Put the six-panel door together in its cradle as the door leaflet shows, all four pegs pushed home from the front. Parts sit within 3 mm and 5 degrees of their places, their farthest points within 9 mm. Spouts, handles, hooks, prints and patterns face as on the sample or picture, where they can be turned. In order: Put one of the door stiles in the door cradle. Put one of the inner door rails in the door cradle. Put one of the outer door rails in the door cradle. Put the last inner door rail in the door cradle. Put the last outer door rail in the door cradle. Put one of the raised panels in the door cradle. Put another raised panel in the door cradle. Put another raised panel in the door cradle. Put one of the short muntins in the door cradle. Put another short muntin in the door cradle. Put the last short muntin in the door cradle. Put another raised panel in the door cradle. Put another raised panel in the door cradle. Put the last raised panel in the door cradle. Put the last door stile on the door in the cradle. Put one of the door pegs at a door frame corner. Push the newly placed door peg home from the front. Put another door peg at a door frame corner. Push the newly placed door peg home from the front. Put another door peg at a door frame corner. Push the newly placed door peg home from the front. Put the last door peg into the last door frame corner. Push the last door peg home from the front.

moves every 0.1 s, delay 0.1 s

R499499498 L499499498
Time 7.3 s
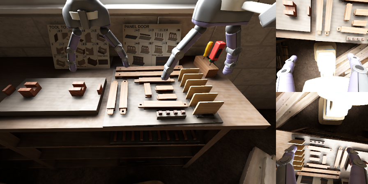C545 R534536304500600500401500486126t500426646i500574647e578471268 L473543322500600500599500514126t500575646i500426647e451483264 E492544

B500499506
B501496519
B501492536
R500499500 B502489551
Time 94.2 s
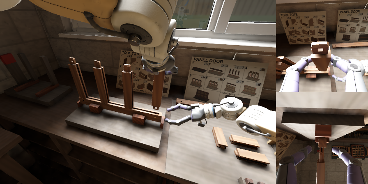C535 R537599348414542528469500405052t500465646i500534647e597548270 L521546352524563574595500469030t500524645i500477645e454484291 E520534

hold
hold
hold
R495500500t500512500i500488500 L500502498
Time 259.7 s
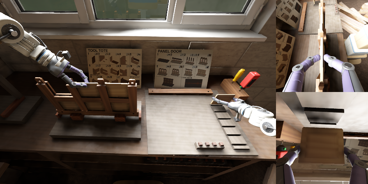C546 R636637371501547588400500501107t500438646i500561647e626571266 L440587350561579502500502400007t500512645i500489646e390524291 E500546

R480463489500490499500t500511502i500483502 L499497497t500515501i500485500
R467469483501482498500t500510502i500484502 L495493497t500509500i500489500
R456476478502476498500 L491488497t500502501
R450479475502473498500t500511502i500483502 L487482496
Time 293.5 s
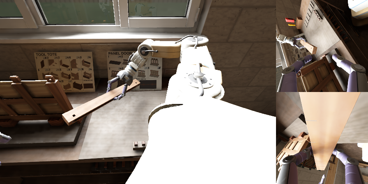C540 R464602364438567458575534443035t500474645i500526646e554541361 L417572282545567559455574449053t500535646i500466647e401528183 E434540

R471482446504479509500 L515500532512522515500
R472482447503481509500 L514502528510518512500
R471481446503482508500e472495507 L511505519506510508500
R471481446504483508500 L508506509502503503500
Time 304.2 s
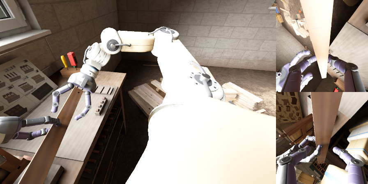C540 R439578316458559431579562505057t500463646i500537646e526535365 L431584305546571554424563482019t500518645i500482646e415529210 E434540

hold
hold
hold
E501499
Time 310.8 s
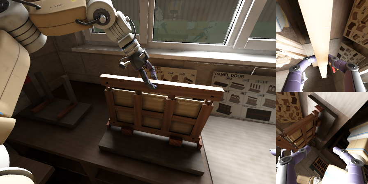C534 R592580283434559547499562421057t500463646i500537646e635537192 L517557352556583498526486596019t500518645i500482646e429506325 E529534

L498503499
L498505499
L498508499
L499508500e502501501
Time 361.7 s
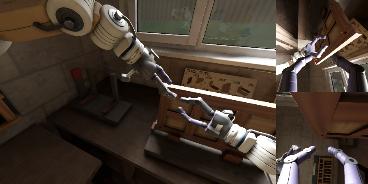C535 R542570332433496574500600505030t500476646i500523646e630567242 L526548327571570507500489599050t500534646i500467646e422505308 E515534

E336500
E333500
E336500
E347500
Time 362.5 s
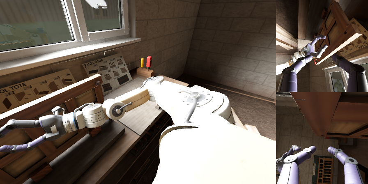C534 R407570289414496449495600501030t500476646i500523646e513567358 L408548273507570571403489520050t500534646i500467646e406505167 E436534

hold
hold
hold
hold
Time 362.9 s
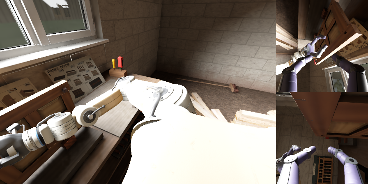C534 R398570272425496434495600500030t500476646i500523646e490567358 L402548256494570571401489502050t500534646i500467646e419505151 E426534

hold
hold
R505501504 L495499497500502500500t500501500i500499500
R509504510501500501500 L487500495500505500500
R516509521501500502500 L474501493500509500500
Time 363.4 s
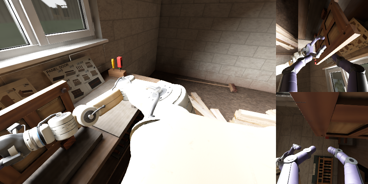C534 R399571273425496434495600500030t500476646i500523646e490567358 L400548255496570571401489504051t500534646i500467646e419505151 E426534

R523514530501500503500 L462501491500513499500
R528517536501499503500 L455502490499516499500
R530519541501499503500 L452503490500516499500e498501545
R533521545501499504500 L456503490500514500500
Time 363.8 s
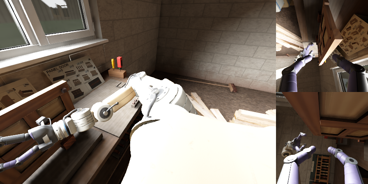C534 R407576284425495434492600502030t500476646i500523646e504566364 L386549252509571570403491522052t500535646i500466646e417507157 E426534

R534521545502500504500 L466505491500511501500
R534521545502500504500 L481508494501507501500
R535522546502499504500 L493511496
R535521546502499504500 L499508497500500500500
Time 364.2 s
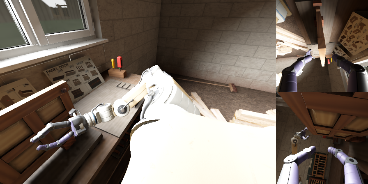C534 R423588307426493433486599504030t500476646i500523646e520560366 L370553248522571567408491539052t500535646i500466646e416512175 E426534

R535521546502500504500 L501503497
R535522547504500503500
R534521547506501502500
R535519547508502500500
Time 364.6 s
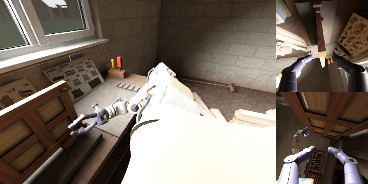C534 R438597328426493433482598510030t500476646i500523646e528557366 L370555248522571567408491539052t500535646i500466646e415514175 E426534

R535517546510502498500
R535516546513503497500
R535515548516505496500
R535513546519506494500
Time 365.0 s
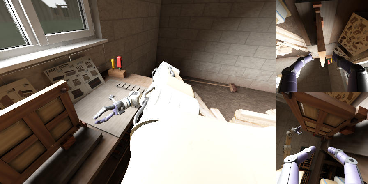C534 R454606349424508436486595528030t500476646i500523646e532555366 L370555248522571567408491539052t500535646i500466646e415514175 E426534

R535512546521506493500
R535511546523507492500
R536511547526509490500
R537510547528510488500
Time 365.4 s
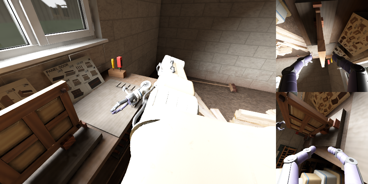C534 R469612371420536451501581558030t500476646i500523646e536548366 L370555248522571567408491539052t500535646i500466646e415514175 E426534

R536509546529510487500e509459495
R535509545529510488500e504467495
R536509545530510488500e499474496
R536510545530510487500
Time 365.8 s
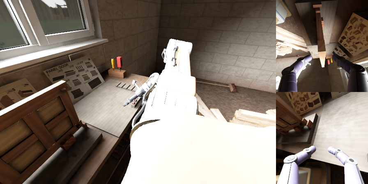C534 R484618392424564485523548585030t500476646i500523646e539531364 L370555248522571567408491539052t500535646i500466646e415514175 E426534

R534510543528509487500
R529511536524508489500
R522512527519507492500
R513513516511504496500
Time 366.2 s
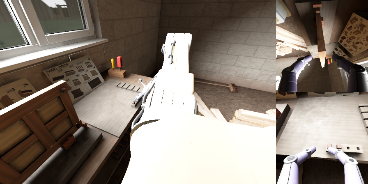C534 R498623411437575521539507592030t500476646i500523646e538525364 L370554248522571567408491539052t500535646i500466646e415514175 E426534

R505513505505502499500
R501509500
hold
R500499498
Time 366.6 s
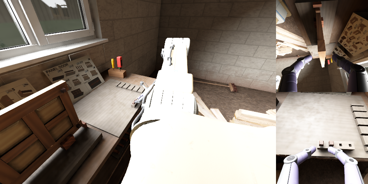C534 R500628414439574528541500591030t500476646i500523646e538529364 L370554248522571567408491539052t500535646i500466646e415514175 E426534

hold
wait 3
R500498498 L502499497
hold
hold
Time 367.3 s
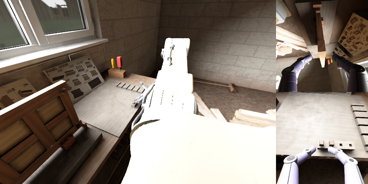C534 R500628414439574528542500591030t500476646i500523646e538529364 L370554248522571567408491539052t500535646i500466646e415514175 E426534

hold
R497503500 L503503502t500491500i500509500
R492508501 L505507506t500488500i500512500
R489512504 L506513512t500488500i500512500
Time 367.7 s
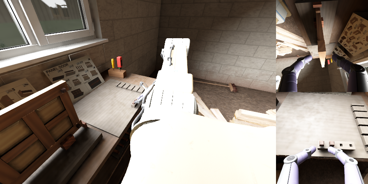C534 R499629414439574528541500591030t500476646i500523646e538530365 L370555248522571567408491539049t500533646i500468646e415514175 E426534

R488514505 L507517515500500499500t500489500i500511500
R490512504 L506515513t500492498i500512497
R493508502 L505509508t500501500i500503500
R496504500 L504504503t500492497i500512496
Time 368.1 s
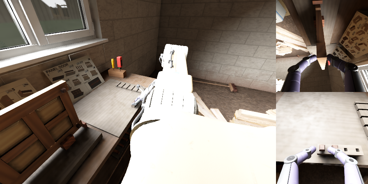C534 R495635416439574527541500591030t500476646i500522646e537536365 L372561254523571567408492539023t500520646i500480646e414517178 E426534

Ri500505502 Lt500479492i500527488
R500501501i500507502 L500500500t500468484i500540476
Ri500508503 Li500541475
Ri500510503 L500499500t500471485i500539477
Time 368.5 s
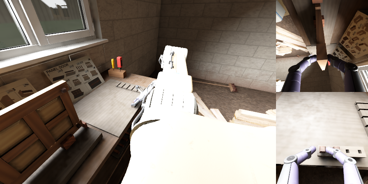C534 R493636417439574528542500591025t500476646i500517645e537537366 L372563256522571567408492539020t500519645i500482646e414518179 E426534

Ri500511503 L499499500t500473487i500538479
Ri500512503 Lt500475487i500536480
Ri500513503 L500499500t500475488i500535481
Ri500515503 Lt500476489i500535482
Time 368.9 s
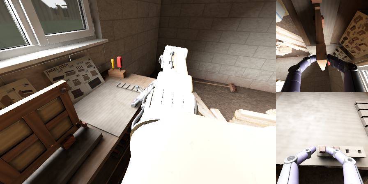C534 R493636417439574528542499591025t500476646i500517645e537537366 L372563256523571567408492539019t500518645i500482646e414519181 E426534

Ri500516503 Li500534482
Ri500516504
Ri500517504 Lt500477489i500534483
R501500501i500518503
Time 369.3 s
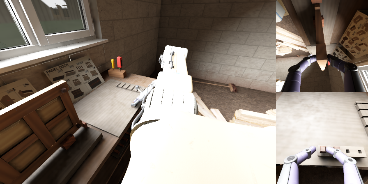C534 R493636417439574528542499591026t500476646i500519646e537537366 L371563256523571567408492539019t500518645i500482646e414519181 E426534

R504497501i500518503
R508493499i500518503
R513486497
R517481494
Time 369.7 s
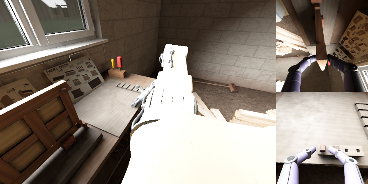C534 R495634416439574528542500591033t500476646i500526648e537536366 L371563256523571567408492539019t500518645i500482646e414519181 E426534

R514482494 Li500533483
R509487494i500494498
R505492496i500488498
Ri500488498
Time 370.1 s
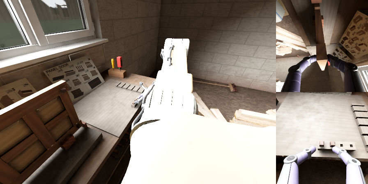C534 R500628414439574528542500591040t500476646i500533648e537530365 L371563256523571567408492539019t500518645i500482646e414519180 E426534

hold
Ri500496499
hold
R500498498500500499500
R500498497500501499500
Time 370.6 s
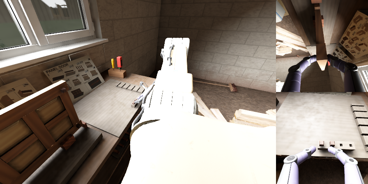C534 R500628414439574528542500591031t500476646i500523647e537529365 L371563256523571567408492539019t500518645i500482646e414519180 E426534

hold
hold
hold
hold
R497503501
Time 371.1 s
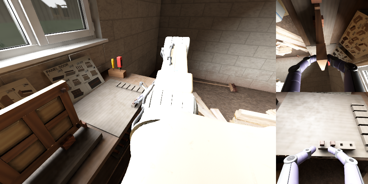C534 R500628414440575528542500591030t500476646i500523647e537528364 L371563256523571567408492539019t500518645i500482646e414519180 E426534

R493508503
R490513504
R488514505
R489512504500500501500
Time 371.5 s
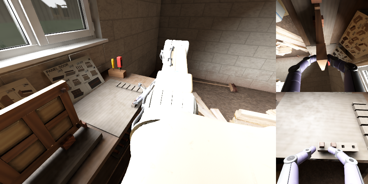C534 R497632415440575528542500591030t500476646i500523647e537532365 L371563256523571567408492539019t500518645i500482646e414519180 E426534

R493508502
R497504501
Ri500505502
Ri500507502
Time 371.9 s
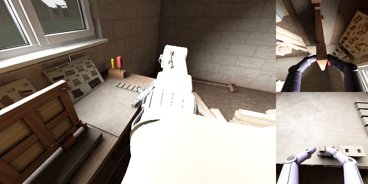C534 R493636417439574528542500591025t500476646i500518645e537537366 L372563256523571567408492539019t500518645i500482646e414519181 E426534

Ri500509503
Rt500505500i500501502
Ri500500502
Rt500505500i500499501
Rt500505500i500498501
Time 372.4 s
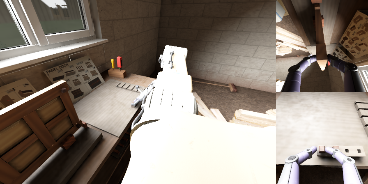C534 R493636417440574529542500591019t500480646i500515645e537537366 L371563256523571567408492539019t500518645i500482646e414519181 E426534

Rt500505500i500503501
Rt500505500
Rt500506498i500493498
Rt500517492i500475488
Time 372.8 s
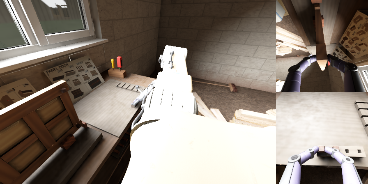C534 R493636417440574528542500591013t500484646i500514646e537537366 L371563256523571567408492539019t500518645i500482646e414519181 E426534

Rt500527484i500460474
Rt500530481i500458470
Rt500530481i500458470
Rt500530482i500458471
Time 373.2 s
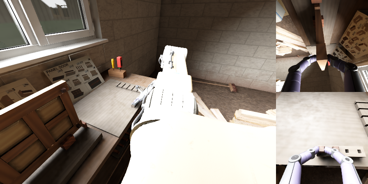C534 R493636417440574528542500591009t500486645i500512645e537537366 L371563256523571567408492539019t500518645i500482646e414519181 E426534

hold
Rt500529483
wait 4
E507500
E528500
E559500
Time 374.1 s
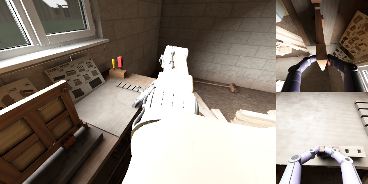C534 R496636417440574529544500590009t500487645i500512645e539537365 L372563258524571567409492540019t500518645i500482646e413519182 E426534

E593500
E621500
E638500
E643500
